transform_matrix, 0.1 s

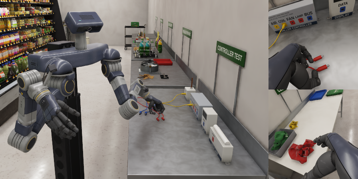R 382 -446 317, 58 52 -63, 59 -80 -11, 96, tips 15 -12 123, 21 106 124, 4 106 125, -13 107 122, -28 104 102. L 322 381 31, 25 -26 -93, -71 -71 0, 10, tips 18 -29 107, 18 -65 108, 6 -44 74, -10 -40 66, -21 -39 60. Base. Camera 982 -1080 706, -47 83 -30, 87 50 1
right matrix: 0.555 0.593 0.583 0.382 0.311 -0.798 0.516 -0.446 0.771 -0.105 -0.628 0.317; gripper: 0.096; thumb: 0.015 -0.012 0.123; index: 0.021 0.106 0.124; middle: 0.004 0.106 0.125; ring: -0.013 0.107 0.122; little: -0.028 0.104 0.102
left matrix: 0.661 -0.706 0.255 0.322 -0.657 -0.709 -0.256 0.381 0.361 0.002 -0.932 0.031; gripper: 0.010; thumb: 0.018 -0.029 0.107; index: 0.018 -0.065 0.108; middle: 0.006 -0.044 0.074; ring: -0.010 -0.040 0.066; little: -0.021 -0.039 0.060
base: 0.000 0.000 0.000

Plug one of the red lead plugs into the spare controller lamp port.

right matrix: 0.554 0.593 0.584 0.382 0.312 -0.798 0.515 -0.446 0.772 -0.104 -0.627 0.317
left matrix: 0.662 -0.705 0.254 0.329 -0.657 -0.709 -0.255 0.374 0.360 0.001 -0.933 0.009
